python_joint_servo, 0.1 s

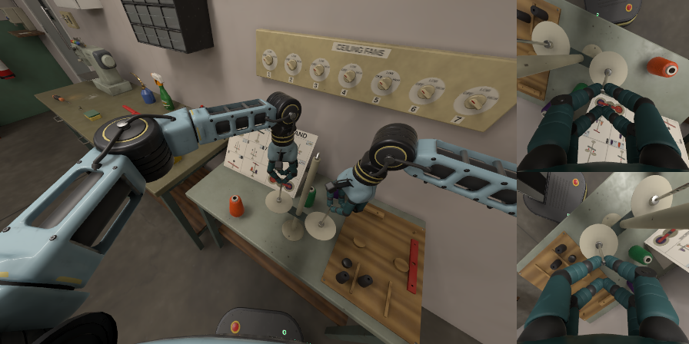R joints 90 63 -88 123 -89 85 -141, 412 -197 255, 6 10 -99, 93 36 9, 0, tips 18 -8 130, 19 8 130, -19 5 130, -19 -5 130. L joints 94 5 -94 66 -79 85 142, 507 -44 256, -6 -11 -99, 14 98 -11, 0, tips 19 8 131, 19 -8 131, -19 -6 130, -19 4 130. Torso joints 702. Base. Camera 134 5 674, 68 6 -74, 8 -100 0
right.servo_j([1.569, 1.098, -1.528, 2.148, -1.551, 1.489, -2.460])
right.gripper.move(0.000)
right.move_thumb(0.018, -0.008, 0.130)
right.move_index(0.019, 0.008, 0.130)
right.move_middle(-0.019, 0.005, 0.130)
right.move_ring(-0.019, -0.005, 0.130)
left.servo_j([1.645, 0.086, -1.637, 1.148, -1.372, 1.484, 2.480])
left.gripper.move(0.000)
left.move_thumb(0.019, 0.008, 0.131)
left.move_index(0.019, -0.008, 0.131)
left.move_middle(-0.019, -0.006, 0.130)
left.move_ring(-0.019, 0.004, 0.130)
torso.move(0.702)
base.move(0.000, 0.000, 0.000)

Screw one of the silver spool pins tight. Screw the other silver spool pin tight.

right.servo_j([1.586, 1.126, -1.543, 2.192, -1.540, 1.481, -1.837])
right.move_thumb(0.018, 0.008, 0.122)
right.move_index(0.019, -0.016, 0.116)
right.move_middle(-0.019, -0.016, 0.116)
right.move_ring(-0.019, 0.016, 0.116)
left.servo_j([1.634, 0.058, -1.609, 1.138, -1.394, 1.503, 1.894])
left.move_thumb(0.019, -0.009, 0.122)
left.move_index(0.019, 0.017, 0.116)
left.move_middle(-0.019, 0.016, 0.117)
left.move_ring(-0.019, -0.018, 0.116)
torso.move(0.701)
